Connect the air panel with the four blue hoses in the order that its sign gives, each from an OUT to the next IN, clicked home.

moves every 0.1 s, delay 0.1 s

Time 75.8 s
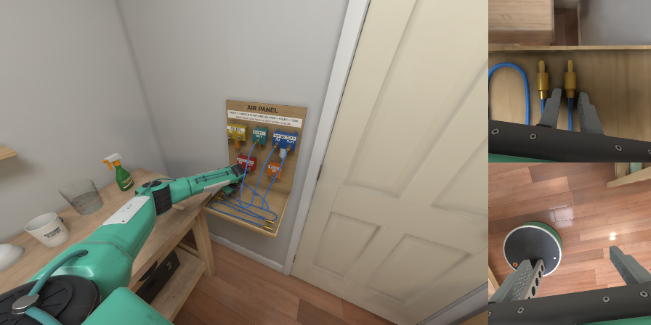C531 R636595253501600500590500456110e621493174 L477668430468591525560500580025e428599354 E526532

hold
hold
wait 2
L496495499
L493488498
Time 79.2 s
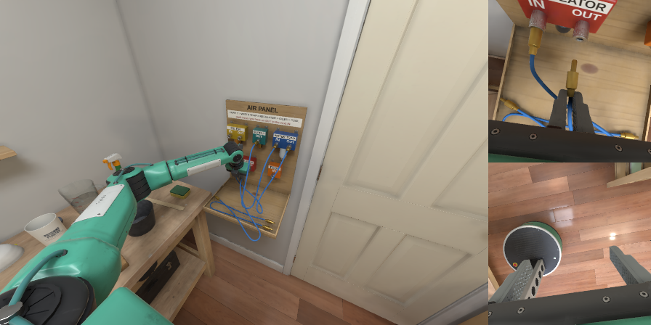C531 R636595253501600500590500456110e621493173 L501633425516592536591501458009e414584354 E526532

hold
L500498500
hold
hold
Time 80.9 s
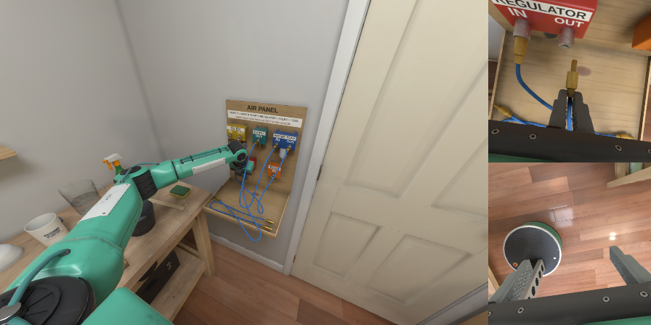C531 R636595253501600500590500456110e621493173 L504633426517592535590501455009e417585355 E526532

L494499510
L496499511
L500499511500501500500
L503499511e511496504
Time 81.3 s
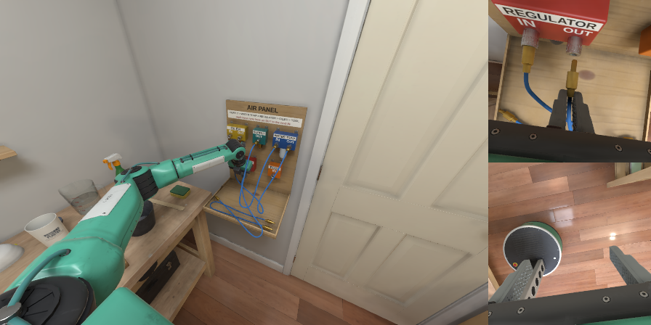C531 R636595253501600500590500456110e621493173 L503633430517592535589500455009e418585356 E526532

L505499512
L506499513
L508500516
L508500517
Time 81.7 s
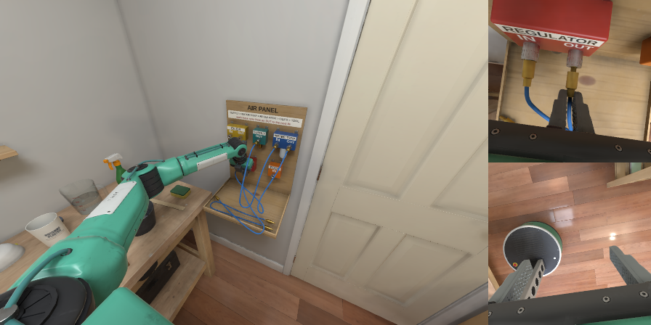C531 R636595253501600500590500456110e621493174 L504633435517593533589500454009e423584358 E526532

L509499517
hold
L506499513
L504498508
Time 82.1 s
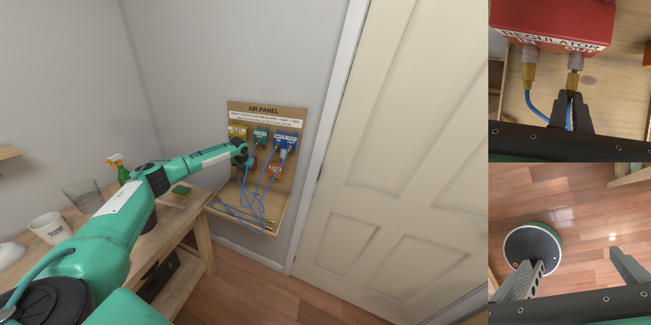C531 R637594254501600501590500456110e622493177 L505634437515594530589501454009e428584361 E526532

L503498504
L502497501
L503497501
L503497501
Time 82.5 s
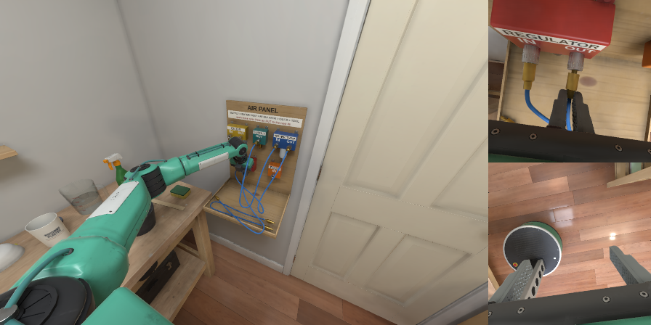C531 R637595254501600500590500456110e622493175 L504634435516593533589501454009e424584358 E526532

hold
hold
L504497504
L506498507
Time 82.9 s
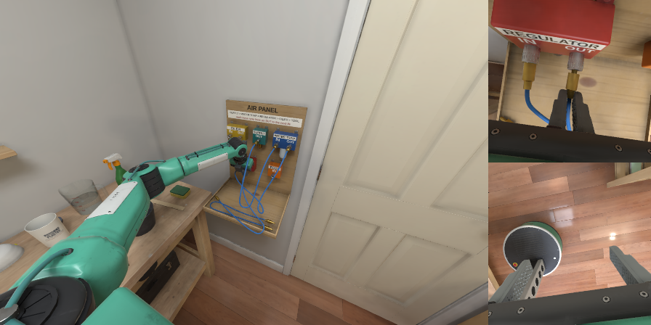C531 R636595253501600500590500456110e621493174 L504634435516593533589501454009e423584357 E526532

L508499512
L510499518
L511500521
L511500522
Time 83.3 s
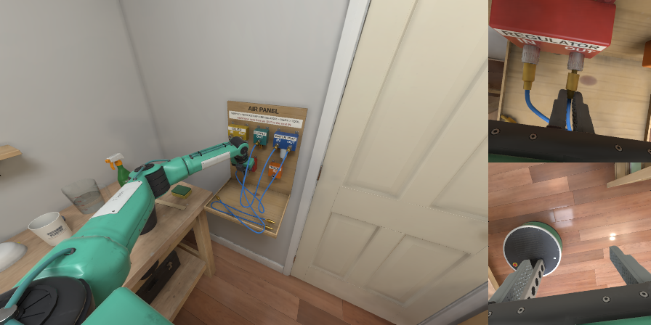C531 R637594254501600501590500456110e623493177 L506633438515594531589501454009e428584361 E526532

hold
L508502516
L506501511
L503500505
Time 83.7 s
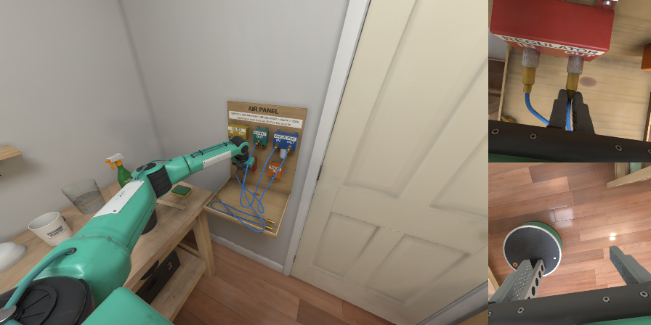C531 R637594254501600501590500456110e622493177 L506633438515594531589501454009e429584361 E526532

L502500500
L501499497
hold
hold
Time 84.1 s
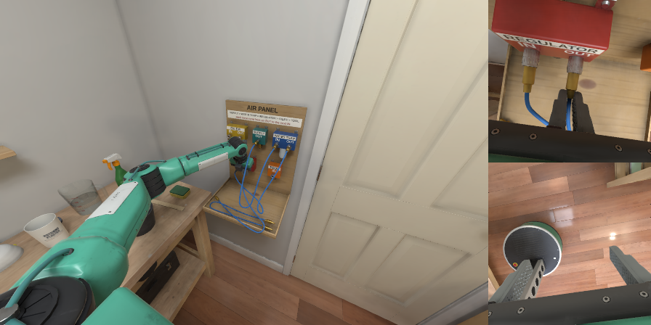C531 R637595254500600500590500456110e622493174 L504633435516593534589501455009e424584357 E526532

hold
hold
L501499497500501499510
L501499497500501499509
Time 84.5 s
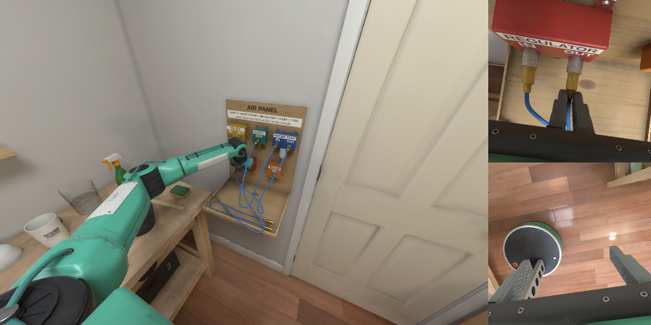C531 R636595253501600500590500456110e621493173 L504633435517592535589501454009e423584357 E526532

hold
L499499498500500500500
hold
L497497495
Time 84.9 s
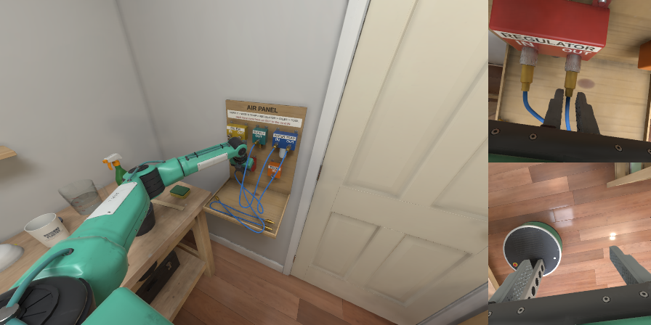C531 R636595253501600500590500456110e621493173 L504633435517592535589500454018e423584357 E526532

L493495490500499500500
L485495486500497500500e483495496
L478498483500495501500
L469505482500491501500
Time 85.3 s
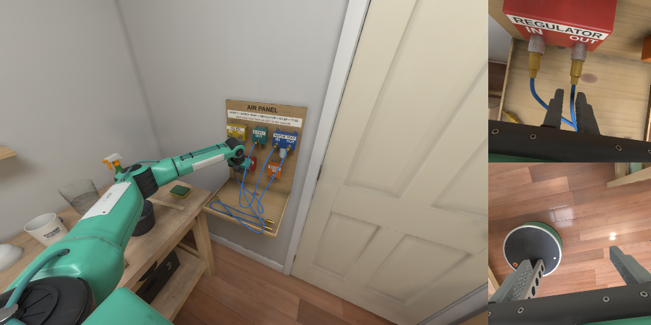C531 R636595253500600500590500456110e621493173 L500631430516592535590501457018e418583356 E526532

L463512483500487501500
L462519487499484502500
L464522491499483502500
L469523494499482501500
